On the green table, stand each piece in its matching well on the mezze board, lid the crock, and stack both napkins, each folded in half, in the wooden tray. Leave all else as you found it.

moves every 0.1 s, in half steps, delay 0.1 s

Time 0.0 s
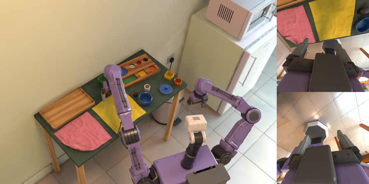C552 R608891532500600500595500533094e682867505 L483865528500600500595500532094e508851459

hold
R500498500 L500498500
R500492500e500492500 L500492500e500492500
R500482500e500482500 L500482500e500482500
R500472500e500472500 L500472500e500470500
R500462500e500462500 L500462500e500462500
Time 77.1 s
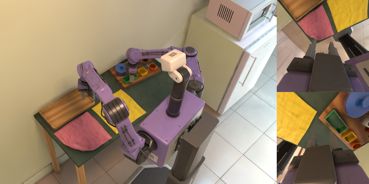C552 R513893589500600500499500600045e596838592 L453843508500600500600500501044e489767435

R542502418499452498500 L558610530500548500500
R542502418499452498500 L558608532500548500500
R542502418498452499500 L558608532502548499500
R540502419498452501500e522508496 L558608532502548499500
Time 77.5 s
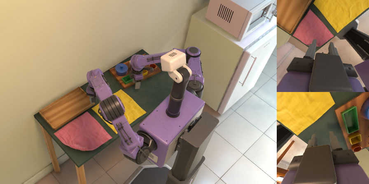C552 R520894575500600500471500596045e602838592 L463862514500600499596500473044e485769441

R537502424500452500500 L558610530502548499500
R535506430500454500500 L558610530500548500500
R529526445499464498500 L558610530500548500500
R522546457498476499500 L558608532500548500500
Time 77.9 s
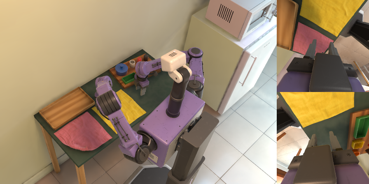C552 R526894563500600501446499584045e605839591 L473881519500600499585500447044e481774451

R514558474 L556606532502548499500
R507554486 L554602531502544499500
R501536498 L544582523502536499500
R500518500 L531560516502526499500
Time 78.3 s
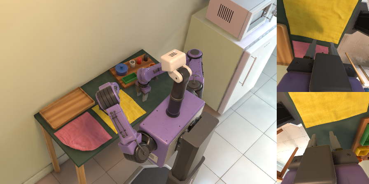C552 R529903558500600500440500580045e606842591 L482898524500600500567500426044e480783464

L517532508
L507514504500506500500
hold
hold
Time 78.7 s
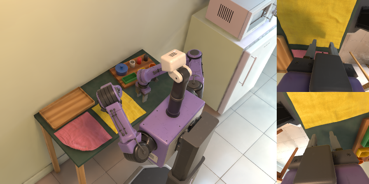C552 R529904558500600500440500580045e605842591 L486904526500600500560500420044e480787469

hold
B501500501
B509500508
B522500519
B532501524
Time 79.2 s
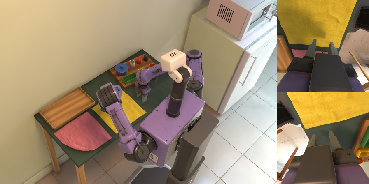C552 R527904558500600500439500579045e603842592 L485904525500600500561500421044e479787469

B529500516
L494504502 B516500504
hold
hold
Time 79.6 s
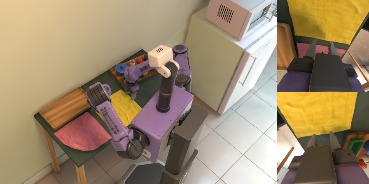C552 R510905563501600499434502575045e587842601 L470905527501600499566499425044e470787470

hold
hold
hold
hold
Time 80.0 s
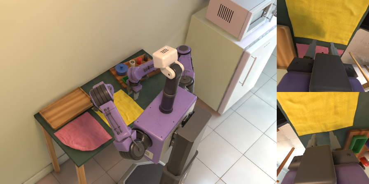C552 R514904562500600500435500576045e588842600 L473904527500600500565500424044e471787471

hold
hold
hold
hold
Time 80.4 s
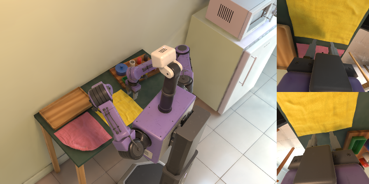C552 R513904562500600500435500576045e588842600 L473904527500600500566500425044e470787470

hold
hold
R502512499 L501514498
R501530502500498500500 L499530498
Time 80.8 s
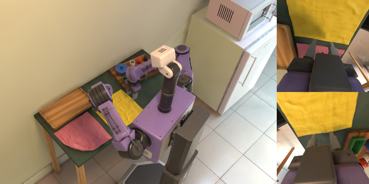C552 R513904562500600500435500576045e588842600 L472904527500600500566500425044e470787470

R501552504 L499554496500498500500
R501564504501496502500 L499566498
R503564503 L501566498
R502554501 L499554498
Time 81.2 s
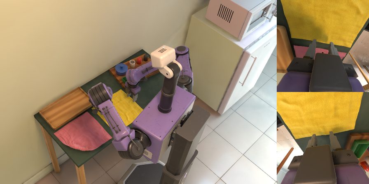C552 R513911563500600500434501575045e588845600 L472912526500600500566499425044e470791474

R502540499 L499538498
R500526500 L499526498
R500514500 L499514498
hold
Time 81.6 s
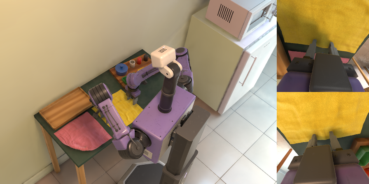C552 R513919563500600500433500574045e587847600 L472919526500600500566500425043e470796478

L500508500500500500500
hold
hold
hold
R498506501500500500490 L502508499500500500490
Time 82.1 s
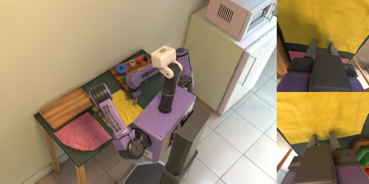C552 R514919563500600500433500574044e587847600 L472919526500600500566500425043e470796478

R498506499500500500490 L502506501500500500490
R496506499502500499490 L502506501500500500490
R496506499500500500490 L501506504500500500490
R494506500500500500490 L502506506500500500490
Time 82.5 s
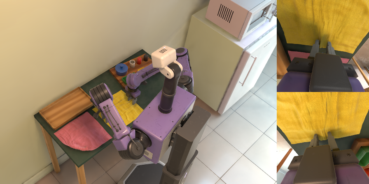C552 R514919563500600500433500574027e587847600 L473919526500600500566500425026e471796478

R494506500500502500490e498510499 L502506506502500499490
R494506500501502502490 L503506505502498499490
R496506499501500502491 L503506505502498499492
R496506499500500500492 L502506506500500500495
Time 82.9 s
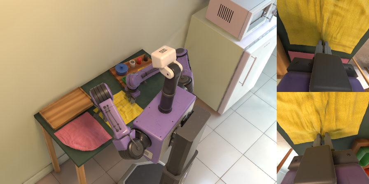C552 R513919562500600500433500575009e586848600 L473919526499600500567501426009e471796478

R496506499500500500500 L502506506
R494506500 L502506508
R493506498498500501495
hold
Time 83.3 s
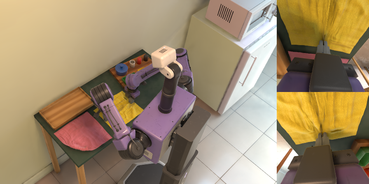C552 R513919562500600500433500574003e586848599 L473919526499600500566500425003e471796479

hold
hold
R496492499 L502492506
R494472500 L499472504
R490436501 L493436504
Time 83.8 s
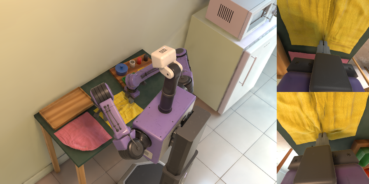C552 R512919562500600500433500574003e585848600 L473919527499600500566500425003e471796479

R490402501 L488402501
R485380500e491456506 L485380500
R479374497502500499500e483456507 L477374498
R457382495502500501500e453458502 L457382495502500499500
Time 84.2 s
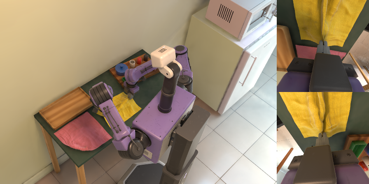C552 R510906562500600500433500574003e585843600 L472906527499600500567501425003e471788472

R431394492505500503500e430458502 L433396491503500503500
R403420485508500508500e403466495 L405422484508500508500
R385444481513500511500e389474486 L383446480511500511500
R372466479516500514500e382486478 L371468477514500513500
